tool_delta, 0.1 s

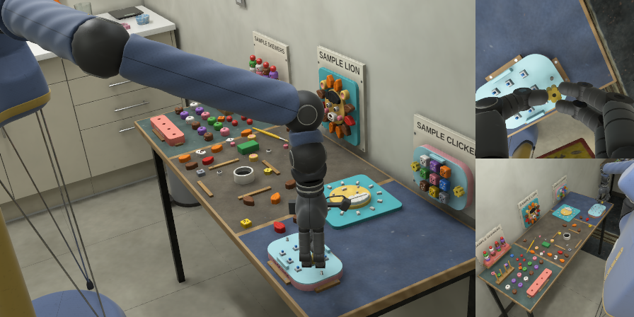R 80 862 1162, 0 100 -1, -17 -1 -98, 12, tips 0 -21 159, 15 14 161, -15 12 161. Base. Camera 1735, -5 45 89, 99 11 0

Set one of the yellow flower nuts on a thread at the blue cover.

R506499509500500500488t500507496i500492496m500493496 B500500500
